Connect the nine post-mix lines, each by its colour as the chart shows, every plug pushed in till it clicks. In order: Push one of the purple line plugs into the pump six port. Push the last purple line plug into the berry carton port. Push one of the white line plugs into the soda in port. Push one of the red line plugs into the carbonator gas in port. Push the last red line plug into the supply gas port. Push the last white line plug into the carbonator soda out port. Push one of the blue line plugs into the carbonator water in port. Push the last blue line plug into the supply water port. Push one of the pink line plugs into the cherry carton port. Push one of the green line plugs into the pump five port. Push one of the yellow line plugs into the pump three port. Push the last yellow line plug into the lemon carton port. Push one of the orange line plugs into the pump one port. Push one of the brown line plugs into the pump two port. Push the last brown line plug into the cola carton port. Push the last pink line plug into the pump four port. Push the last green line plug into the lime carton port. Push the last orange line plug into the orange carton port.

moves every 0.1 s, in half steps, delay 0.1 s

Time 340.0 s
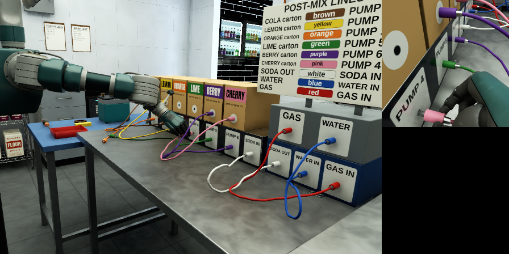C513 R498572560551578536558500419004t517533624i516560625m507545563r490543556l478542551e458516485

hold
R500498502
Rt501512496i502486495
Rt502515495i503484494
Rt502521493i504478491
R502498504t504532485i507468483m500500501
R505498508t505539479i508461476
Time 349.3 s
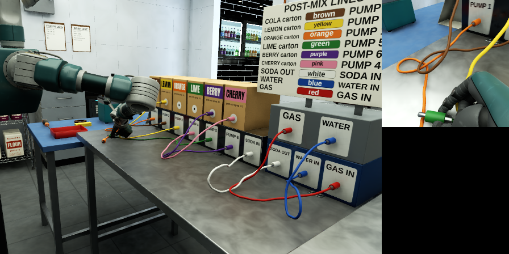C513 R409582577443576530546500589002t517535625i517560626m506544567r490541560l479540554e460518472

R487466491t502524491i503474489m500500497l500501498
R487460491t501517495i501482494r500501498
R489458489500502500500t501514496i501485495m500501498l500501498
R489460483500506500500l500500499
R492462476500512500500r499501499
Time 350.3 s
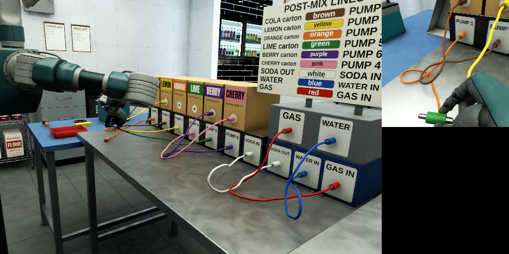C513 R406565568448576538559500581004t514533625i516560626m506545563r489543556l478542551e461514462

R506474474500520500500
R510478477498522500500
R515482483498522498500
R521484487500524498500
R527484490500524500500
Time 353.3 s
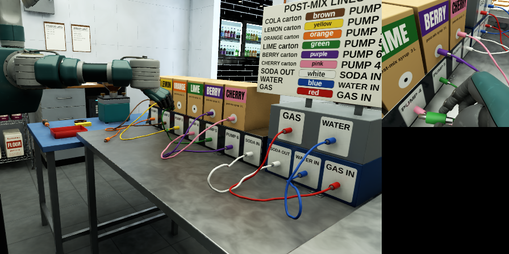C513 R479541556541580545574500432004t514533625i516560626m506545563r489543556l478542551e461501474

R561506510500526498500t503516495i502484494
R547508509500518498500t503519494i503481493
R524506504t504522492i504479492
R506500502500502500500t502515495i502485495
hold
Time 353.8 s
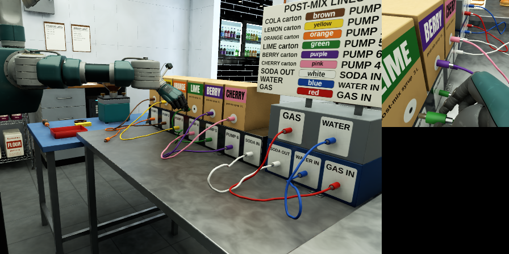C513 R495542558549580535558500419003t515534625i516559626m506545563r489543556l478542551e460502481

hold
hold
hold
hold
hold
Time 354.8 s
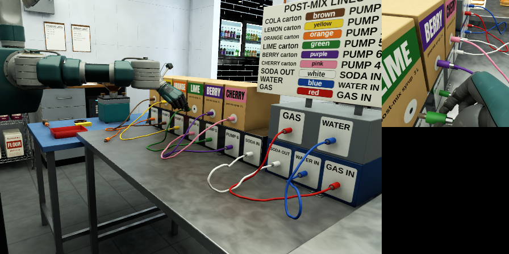C513 R495542558549580535558500419004t515533625i515560626m506545562r489543556l478542551e460502481

R500500504500506498500
R505500508502512498500e498494522
R505500508502512498500
R504496506502510498500
R504500504500506498500
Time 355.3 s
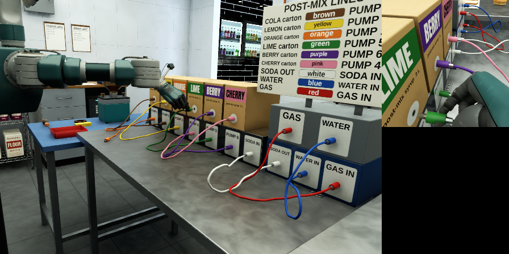C513 R496542559552579533553500415004t515533625i515560626m506545562r489543556l478542551e460501484

R506498506
R504498506
R504498506
R504498506
R502498504
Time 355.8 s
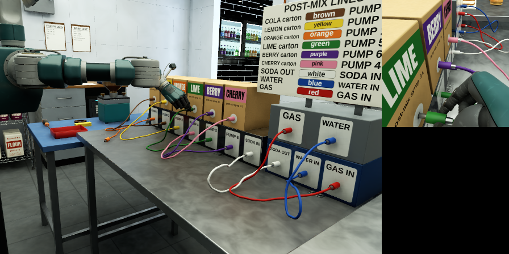C513 R498542560553579532551500414004t515533625i515560626m506545562r489543556l478542551e459501486

R500498502
Rt502518495i503482494
Rt503520493i504480492
Rt503522492i504477491
Rt504524491i505474489
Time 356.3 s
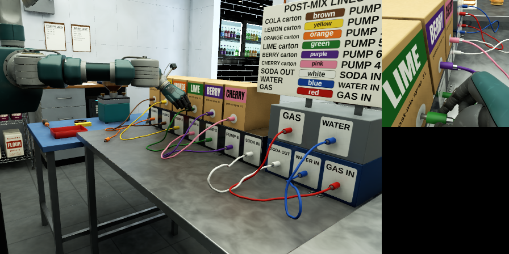C513 R499542561553579532551500414003t514534625i516560627m506545562r489543556l478542551e459501487

Rt504527489i504472487
Rt504525490i505475489
Rt505529488i506471487
R502500504t507540478i509460476m500500501
R504498506t508544475i510457473
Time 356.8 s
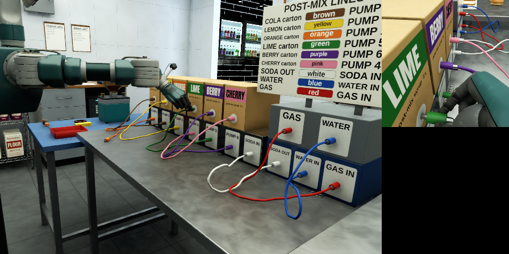C513 R499542561553579532551500414003t514534625i515559626m506545562r489543556l478542551e459501487

R505498510500502500500i510457472
R503498514500504500500t509542476i510456472
R505500516500506498500t510540477i511454471m500500499
R505500516500508498500
R505498516502508500500t510537479i511452470
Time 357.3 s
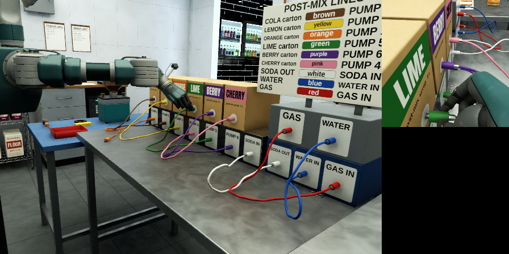C513 R500542562554579529547499412000t511539623i515563627m506545563r489543556l478542551e458501490

R507500518502506500500
Rt511535480i512450469e493468519
R507500512
Re497468508
hold
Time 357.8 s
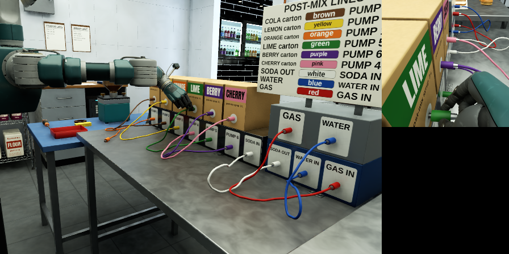C513 R500542563555579527544500410000t510541622i515565627m506545562r489543556l478542551e457502494

hold
Rt511536479i511451472
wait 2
R503500508
R503500510
Rt511534480i511449471
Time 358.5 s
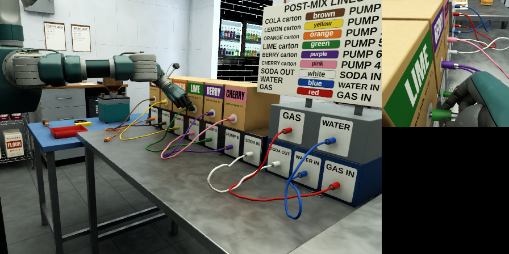C513 R500542564555579527544500410000t509543622i515566627m506545562r489543556l478542551e457497494

R505500512
hold
hold
R503502512
R503502514
hold
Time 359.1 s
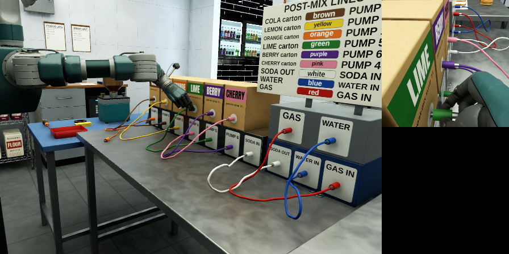C513 R500541564555579526543500410000t508544621i514567627m506545562r489543556l478542551e457498495

R505500514t513531482i512447470
hold
Rt512532480i511448471
R505502514
hold
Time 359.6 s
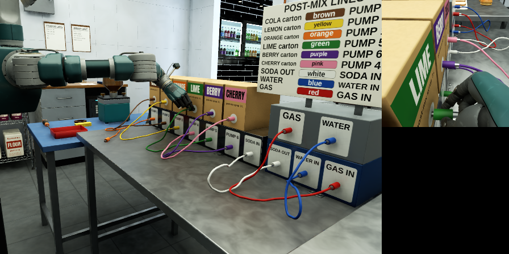C513 R500541565556579526543500410000t508545621i514568627m506545562r489543556l478542551e456498496

hold
R503502512t513530482
R501502514
R503502516
Rt513529483i512445470
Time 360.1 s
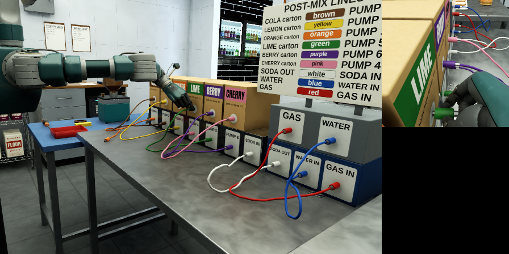C513 R500541565556579526543500410000t507547620i514569627m506545562r489543556l478542551e456498496

Rt513529482i512445471
hold
hold
R499500508t506515493i505469491
R494500504t500499500i500499500e502490494
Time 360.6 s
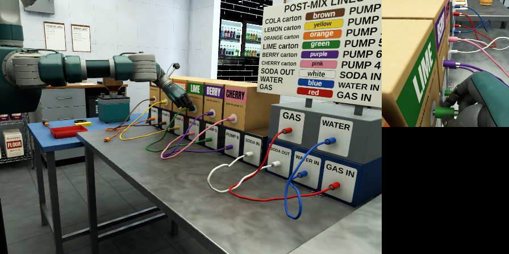C513 R500541566556579526543500410000t507548619i514571627m506545562r489543556l478542551e456498497

R494502504i500501500
Rt500499500i500502500
Rt500498500i500500499
Rt500497500i500500499
R496496498t503486503i501500499m500499504r500499504l501499503
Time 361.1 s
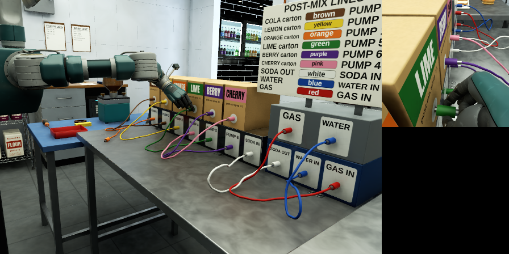C513 R500542567555579527544500410000t507546620i514576627m506545562r489543556l478542551e456496496

Rt505485503i501497498m500499506l500499503
Rt506486503i502495498r500498507l501498506
Rt504491502i501494498m500500506r500500504l500499504
Rt503495502i501494499m500500506r500501504l500500503
R496498498i501494499m500500505r500500502l500500502
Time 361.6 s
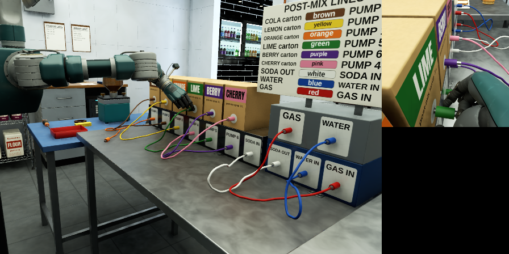C513 R500542566555579528544500410014t513529623i515573625m506544569r490541562l478540556e456496496

Rr500500502
Ri501494500m500500502
Ri500495500m500500501r500499501l501500501
hold
R496498498500498498500r500499501
R494500494500492498500l500499501
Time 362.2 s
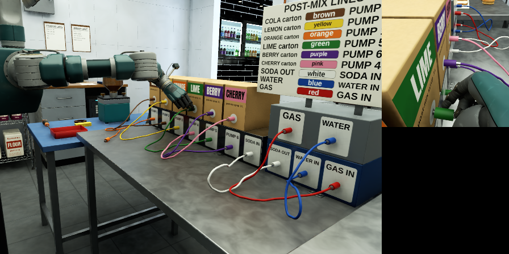C513 R500542566555578528544500410015t514527625i516571625m506543574r490541565l479540559e456496495

R493502488502486498500
R493502484502482498500r500500501
R493502486502484498500i499496500
R493502488502486498500i499498500
R495500492500492498500
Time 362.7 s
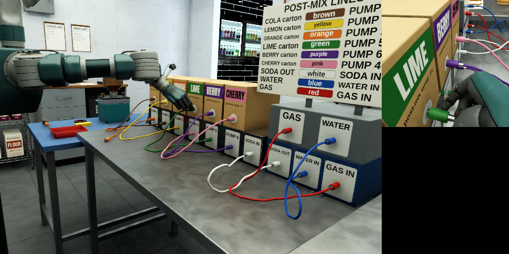C513 R499542563553577535555500417014t514527625i515567625m506543574r490540566l478539560e459496488

R498500496500496498500i500502500
hold
Ri500501500
Ri500499500
Rt501506500i500496500
Ri500496500
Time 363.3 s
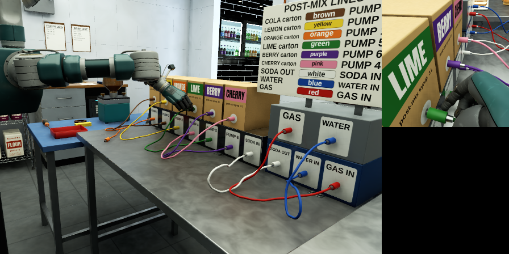C513 R499543563553576537558500418014t514527625i515568625m506543574r490540566l478539560e459496485

Rt500506500i500496500
Rt500505500i500495500
R496498500t500505500i499500500
Rt500505500i500501500
Rt500502499i500497499
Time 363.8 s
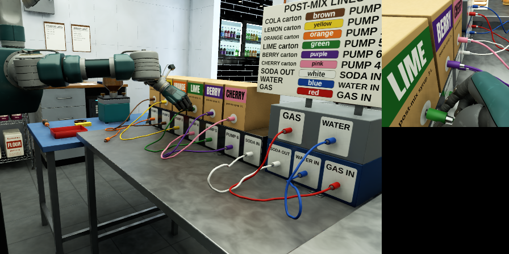C513 R499542562553576537558500418004t515535625i515565626m506543574r490540566l478539560e459496485

Rt501512495i503484495m500500498r500500498l501501499
Rt503523490i505472489m500500497r500500497l501501497
Rt504531485i507466484m500500497
Rm500500497r500500497
Rm500500497r500500497l501500498
Rm500500497l501500498
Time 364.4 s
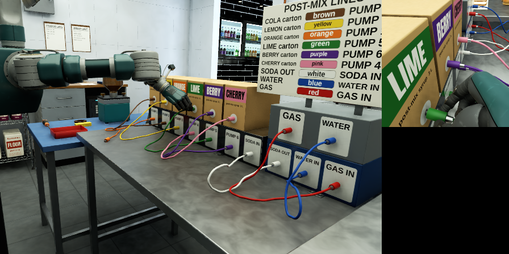C513 R499543562553576537558500418001t515537624i515562625m506544571r490540563l479540557e459496485

Rm500500497r500500497l500500498
Rm500500497l500500498
hold
Rm500500497r500501497l500501498
R496498502
hold
Ri506468485m500501498r500501498l500501498
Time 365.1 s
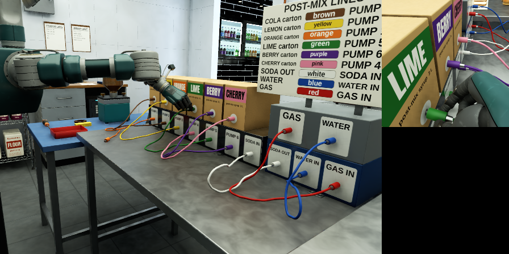C513 R499543563553576537558500418001t515537624i515562625m507544565r490541558l478541553e459496486

hold
hold
R498496500t505537479i508461478r500502499
R500496500500500500500t505538478i508460477
R500496504500502500500t505539478i508459476
R501496508500506500500i509459476
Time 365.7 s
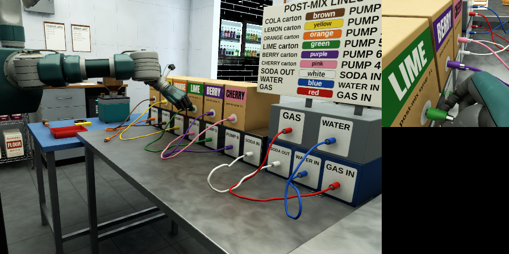C513 R499542563553577537557500418001t515538623i515563625m507545563r490543555l478542551e459496486

R503498512500506500500
R505498514500506500500
R507498516500506498500
R507498516502506498500t507535480i509457475
R507500514
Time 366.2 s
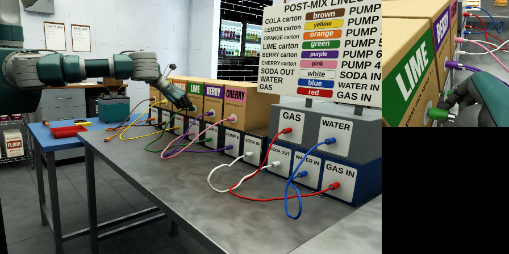C513 R499542564555577533552499415000t512541623i515566626m507545563r490543555l478542551e458496490

Ri510455474
hold
Rt508532481i510454474
R501496508t506525487i507463483
R498496506t502509497i502486497
R494496504t500499500i500501500
Rt500499500i500501500
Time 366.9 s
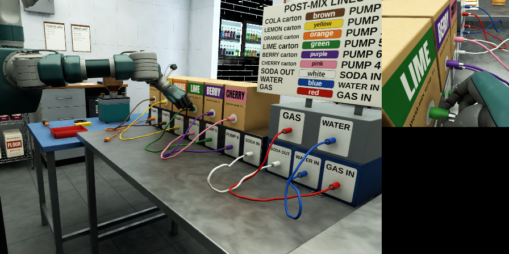C513 R500542564555577532551500414000t513541622i515566626m507545563r490543555l478542551e458496491

R492494501t500498500i500501500
R477480488500500500500t500497500i501500499e503486486
R462466473500506500500t500492501i501501499m500500502r500499501l500499501e501462484
R454466467500518500500t501489501m500499505r500499502e494454502
R458478469498530500500t502490502i500501500m500500506r500498506l500499504e489464517
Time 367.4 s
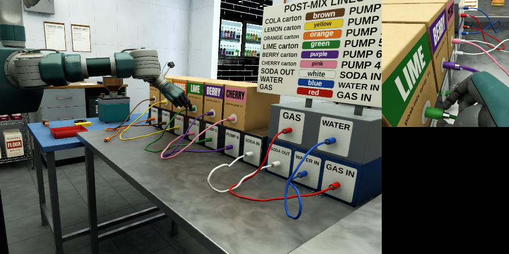C513 R496539563556577533551500414005t513538623i515570625m507545563r490543556l478541551e458492489

R466490474498538500500t502493501i500498500m500500506r500499504l501499504e484470533
R472496478498540500500i500496500m500500506r500498507l501499506e483474537
R473498480500542500500i500496500e481474537
R469500480500542500500t500499500m499499503r500499505l500499504e479474540
R465502480500540498500l500500502e475470542
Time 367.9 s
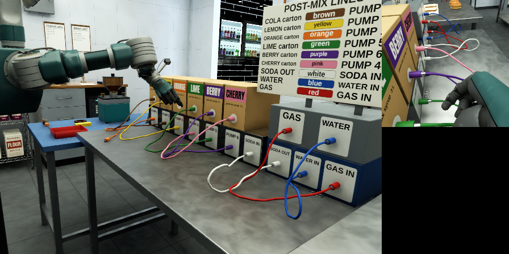C513 R488536555563577514521500402014t515527624i515569625m507544572r490540564l479539557e454484496

R463504483498540498500e471468542
R457508485498540500500m500500501e469472544
R453510487500540502500e471478542
R447514490500540500500e473488540
R443518490500540500500e475496538
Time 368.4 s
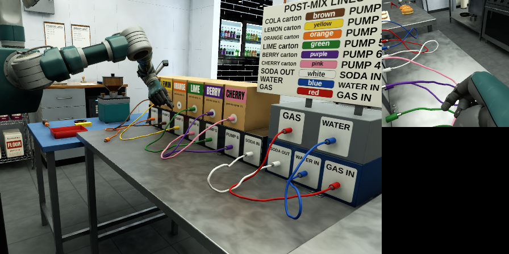C513 R478538550564576490485500401014t515527624i515568625m506543574r490540566l478539559e447476506

R439520492500540500500e476500536
R435518494500540500500e478504534
R434520499500540500500e480508531
R432522501500540502500e484514529
R432522507500540502500e488520525
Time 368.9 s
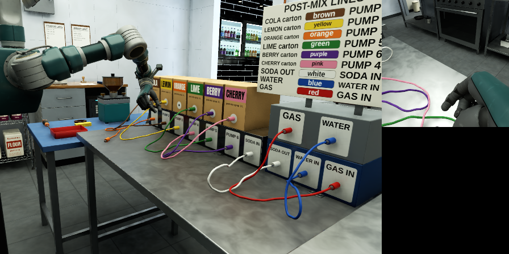C513 R462543548556576468451500413014t515527624i515568625m506543574r490540566l478539559e441475515

R432520509500540500500e490524525
R431520513500540500500
R429520517500540500500
R427522521500540500500
R428524525500540500500
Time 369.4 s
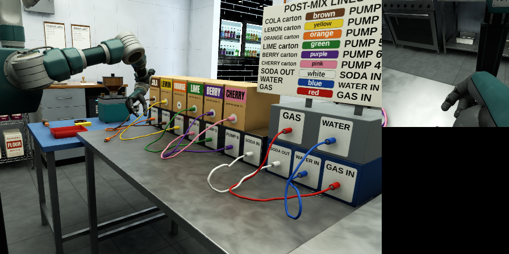C513 R444549550541577450423500436014t515527624i515568625m506543574r490540566l478539559e438480521

R430526527500540500500e499544516
R430528531500540500500e501548510
R432532533500540500500
R432536537502538500500
R433538543502540500500
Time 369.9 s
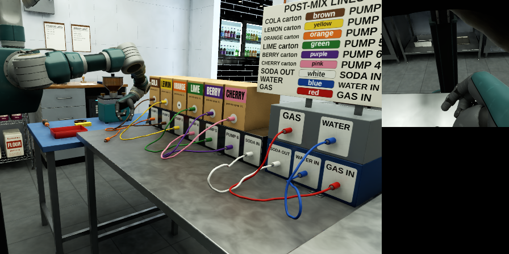C513 R425556558520576438405500468014t515527624i515568625m506543574r490540566l478539559e437490525

R433542545502540500500e493556515
R439542544500538500500
R445542540500534500500
R454534533502526500500
R466524524502520500500
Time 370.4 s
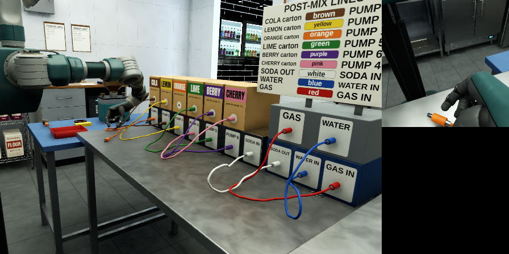C513 R408567569499576435400500502014t515527624i515568625m506543574r490540566l478539559e434502529

R483512513
hold
R498500498
hold
R498500496
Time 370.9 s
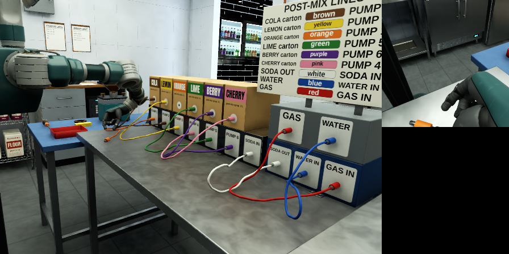C513 R404570573493576436401499511014t515527624i515568625m506543574r490540566l478539559e433505530

R499516480500502498500
R498532464500504498500e528516472
R497540462500504500500e528526470
R498540472e517530479
R497532484500502500500
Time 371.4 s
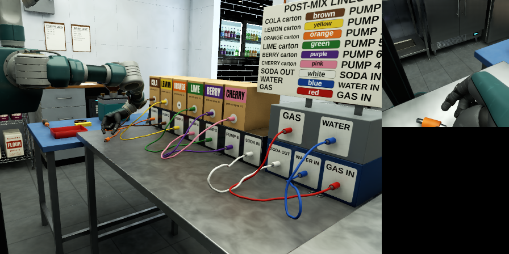C513 R404575568492576436401500512014t515527624i515568625m506543574r490540566l478539559e437507525

R495524492
R496518498
R496516500
R498508500
Rt499499500
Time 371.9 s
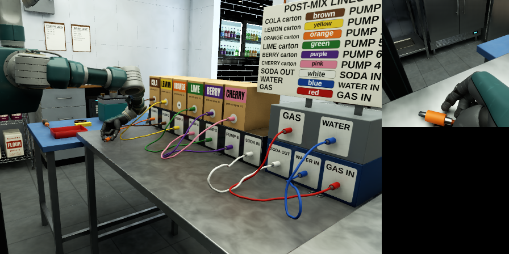C513 R404582565491576436401500513014t516527624i515568625m506543574r490540566l478539559e438511524

Rt498504500i499496500
hold
Ri500496500
Rt498504500i500494500
Ri500494500
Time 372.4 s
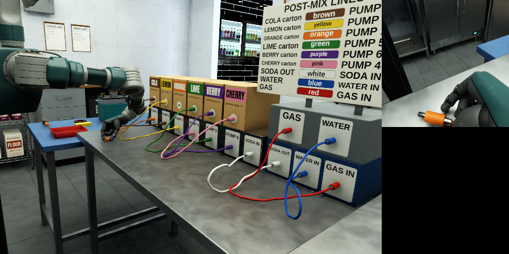C513 R404582565491576436401499513010t516529624i515566626m506543574r490540566l478539559e438511524

Rt498504500i500494500
Rt498504500i500492499
Rt499505500i501492499
Rt498501500i500496499
Rt499510497i501488496m500500499r500500499l501500499
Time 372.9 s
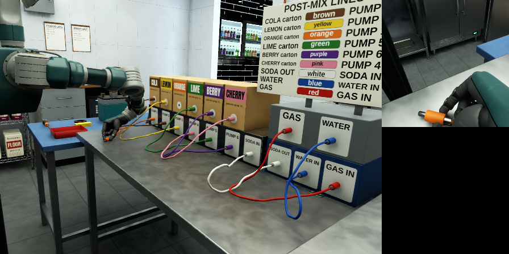C513 R404582565491576436401499513005t517532625i516561626m506543574r490540566l478539559e438511524

Rt500519492i503479491m500500497r500500497l501500497
Rt501526489i505473488
Rm500500497r500500497
Rt501526490m500500497r500500497l500500498
Rm500500497l500500498
Rt501525490m500500497r500500497l500501498
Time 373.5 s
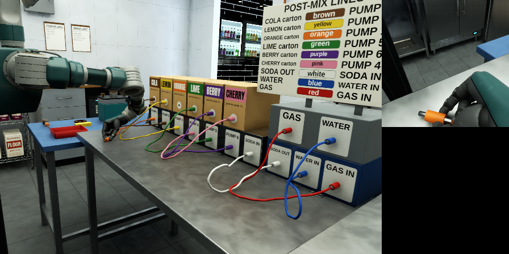C513 R404582565491576436401499513003t517533624i516559625m506544570r490540562l479539556e438511524

hold
R500498498m500500497r500500497l500501498
R500484498
R500468498
R498458498t500519493i503481493m500500497r499501498l500501498
R500458496502496500500t500512496i502488496
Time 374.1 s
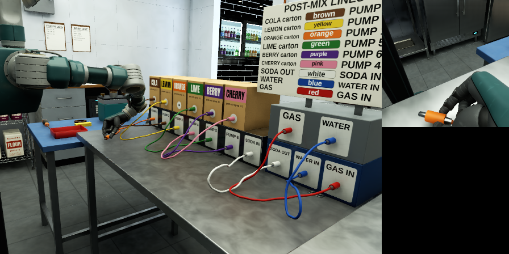C513 R404578565491576436401500513003t516533624i516559626m506544566r491540558l479541553e439509524

R506458494500492500500m500500497
R511462491500490500500m500501498r500502499
R515470491500486500500
R517478487500484500500
R519482487500482500500
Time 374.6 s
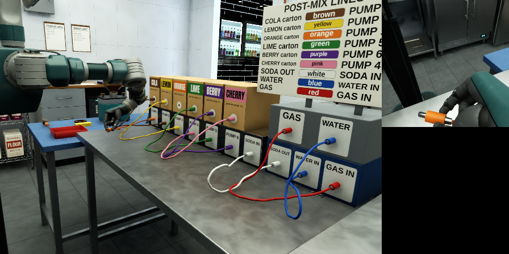C513 R407569563497577436400500504004t516533624i516560626m506545563r490542556l478542551e441503522

R521482485500480500500
R521482485500480500500
R521480485500480500500
R523480484500478500500
R525480482500478498500
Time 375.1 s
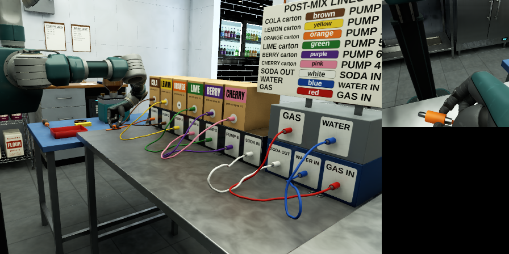C513 R414564559508577437401499487004t516533624i516560626m506545563r490542556l478542551e441499522

R525480482500478498500
R527478484500476500500
R527480484500476500500
R529480484500476500500
R529480486500474500500
